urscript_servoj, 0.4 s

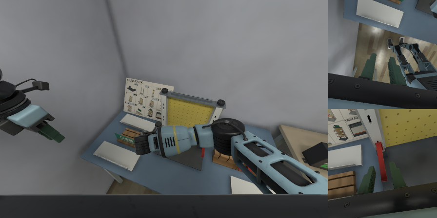R joints 80 -2 -104 85 29 -94 116, 479 31 152, 65 -25 -72, -35 -94 0, 32. L joints 107 81 -76 130 -73 99 -145, 310 341 410, 0 -10 -99, -30 -95 10, 28. Torso joints 498. Base. Head 0 43. Camera 121 0 708, 73 0 -69, 0 -100 0
servoj([1.4000, -0.0278, -1.8171, 1.4769, 0.5030, -1.6460, 2.0265]) # right
rq_move(181) # right
servoj([1.8710, 1.4085, -1.3178, 2.2764, -1.2712, 1.7351, -2.5332]) # left
rq_move(191) # left
set_torso([0.498])
set_base([0.000, 0.000, 0.0000])
set_head([-0.0011, 0.7585])

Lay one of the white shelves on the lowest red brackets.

servoj([1.4119, 0.1800, -1.7660, 1.8310, 0.5877, -1.7264, 2.0694]) # right
servoj([1.7497, 1.4155, -1.4157, 2.2419, -1.3735, 1.5637, -2.3298]) # left
set_base([0.000, 0.000, -0.0001])
